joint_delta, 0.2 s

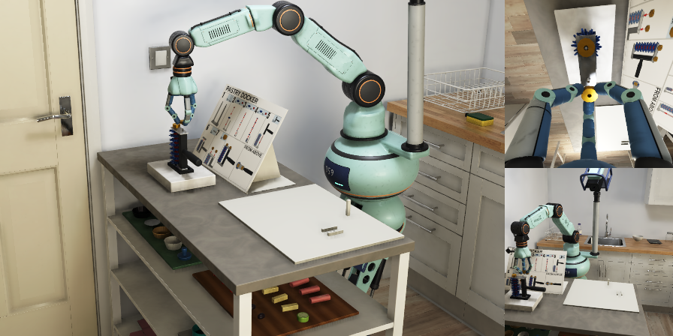R joints 14 39 64 1 72 -160, 595 -151 1077, 0 0 -100, -82 57 0, 20, tips 0 -17 146, 16 9 146, -16 8 145. Torso joints 308. Base. Camera 1498 1942 1717, -46 -82 -33, -88 48 1

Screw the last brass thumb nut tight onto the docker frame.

R505505498501497494485t500509496i488492493m511496495
